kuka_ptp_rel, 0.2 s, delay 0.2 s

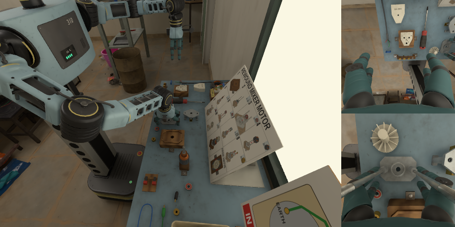R joints 65 21 -98 80 -102 56 -123, 454 -2 25, -2 29 -96, 100 5 0, 71, tips 19 -44 131, 19 44 130, -19 52 131, -19 -52 131. L joints 73 63 -69 102 -96 97 -53, 476 310 247, 0 0 -100, 0 -100 0, 112, tips 19 66 131, 19 -66 131, -19 -66 131, -19 66 131. Torso joints 778. Base. Camera 589 -543 619, -15 70 -70, 99 14 -7

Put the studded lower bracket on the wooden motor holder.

R: PTP_REL {A1 0.92, A2 0.58, A3 0.42, A4 1.53, A5 0.29, A6 1.01, A7 0.79}
R: GRIP(56.2)
